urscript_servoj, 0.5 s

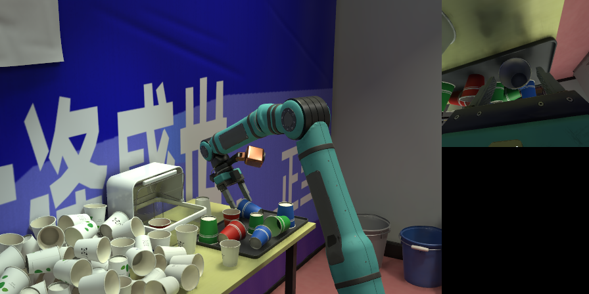R joints 34 25 90 -11 96 161, 611 -422 779, -54 13 -83, -23 -97 0, 85. Camera -174 1451 1462, 41 -88 -23, -91 -42 0
servoj([0.5913, 0.4303, 1.5793, -0.1991, 1.6841, 2.8117])
rq_move(57)

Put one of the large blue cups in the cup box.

servoj([0.5912, 0.4387, 1.5955, -0.1983, 1.6588, 2.8173])
